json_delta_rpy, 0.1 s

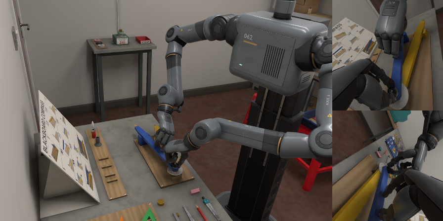R 421 -197 79, 48 -8 -88, 33 94 10, 13, tips 17 25 124, 25 66 125, 6 44 75, -13 40 67. L 444 -73 77, 0 0 -100, -42 91 0, 3, tips 20 -33 124, 25 -60 125, 6 -45 63, -13 -42 57. Camera 1057 527 791, -59 -64 -49, -76 65 6

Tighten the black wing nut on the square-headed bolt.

{"right": {"position": {"x": 0.0, "y": 0.1, "z": 0.0}, "grip": 0.17}, "left": {"position": {"x": 0.0, "y": 0.1, "z": 0.0}, "rotation": {"roll": 0.2, "pitch": 0.0, "yaw": -3.0}, "grip": 0.00, "ring": {"ring_x": -0.1, "ring_y": -1.2, "ring_z": -0.8}}}
